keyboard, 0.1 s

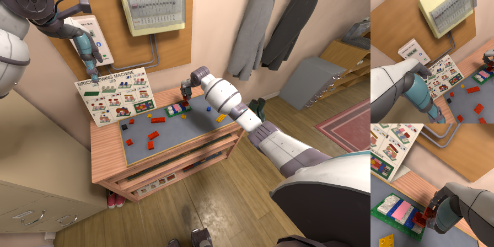R 11 621 744, 0 100 1, -44 -1 90, 25, tips 21 35 152, 34 81 154, 9 81 154. L -324 248 457, 0 100 0, 33 0 -94, 119, tips 22 14 152, 30 -130 154, 6 -130 154. Camera 1497, 0 78 62, 100 0 0

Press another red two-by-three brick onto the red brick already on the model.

R> a3 f6 s3 x15
